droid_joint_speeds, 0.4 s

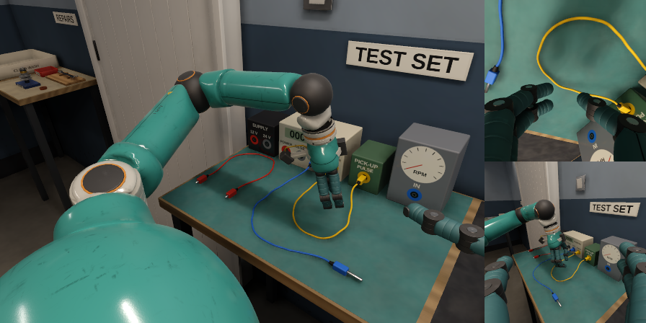R joints 43 66 40 137 117 -57 85, 384 -173 284, 40 91 -7, 92 -40 3, 126, tips 0 -75 146, 12 74 147, -12 74 147. L joints 123 65 -66 117 94 -90 -57, 492 94 91, 26 -10 -96, 73 68 13, 29, tips 0 23 145, 12 -23 147, -12 -22 146. Torso joints 341. Base. Camera 16 -255 514, 50 70 -51, 80 -60 -5

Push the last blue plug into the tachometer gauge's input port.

[0.00, 0.00, 0.00, 0.00, 0.00, 0.00, 0.00, 0.00, 0.000, 0.000, 0.000, 0.000, 0.000, 0.000, 0.000, 0.000, 0.000, -0.07, -0.49, 0.05, -0.11, 0.38, -0.06, -0.72, 0.77, 0.000, 0.000, 0.000, 0.000, 0.000, 0.000, 0.000, 0.000, 0.000, 0.000, 0.000, 0.000, 0.000]
